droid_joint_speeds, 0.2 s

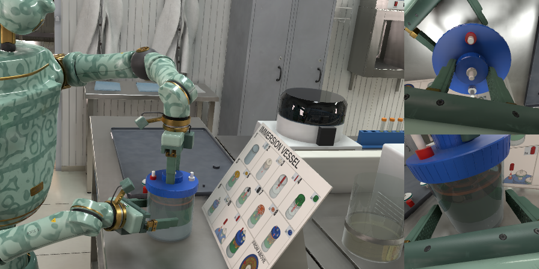R joints 23 18 -19 105 -125 58 -60, 532 -49 944, 49 84 -23, 86 -51 0, 110. L joints 113 0 -104 61 -104 103 -145, 553 -14 1039, 1 0 -100, -15 99 0, 52. Torso joints 310. Base. Camera 900 -1082 1522, -24 92 -31, 96 28 9

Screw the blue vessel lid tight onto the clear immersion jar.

[-0.16, 0.10, 0.18, 0.23, 0.03, 0.14, -0.03, 0.00, 0.15, 0.00, 0.02, 0.02, 0.04, 0.12, -0.04, 0.41, -0.003, 0.000, 0.000, 0.00]
